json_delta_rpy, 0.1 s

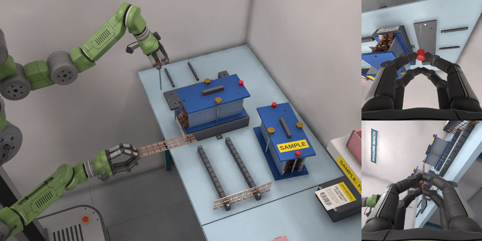R 442 -113 148, 100 1 5, 5 -40 -92, 0, tips 19 -4 145, 18 6 145, -18 6 145, -18 -4 145. L 653 211 251, 41 -7 -91, 17 99 0, 12, tips 19 12 146, 18 -16 146, -18 -6 146, -18 4 146. Base. Camera 354 -950 1278, 20 62 -76, 94 -33 -3

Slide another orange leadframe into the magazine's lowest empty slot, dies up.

{"right": {"position": {"x": -5.1, "y": 21.0, "z": 4.4}, "rotation": {"roll": 4.4, "pitch": -0.2, "yaw": 0.2}}, "left": {"position": {"x": 0.2, "y": -0.4, "z": 0.0}, "grip": 0.00}}
